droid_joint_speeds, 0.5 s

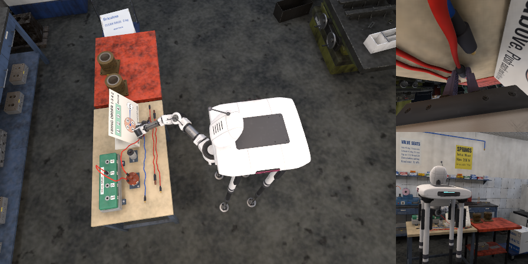R joints 62 91 -123 68 61 -79 -60, 714 -478 19, -17 -67 -72, 97 -23 -2, 19. Torso joints 685. Base. Camera 352 579 2018, -2 -42 -91, -99 12 -3

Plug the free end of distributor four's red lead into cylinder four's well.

[0.08, 0.14, 0.20, 0.07, 0.23, -0.12, -0.09, 1.00, -0.001, 0.000, 0.000, 0.000]
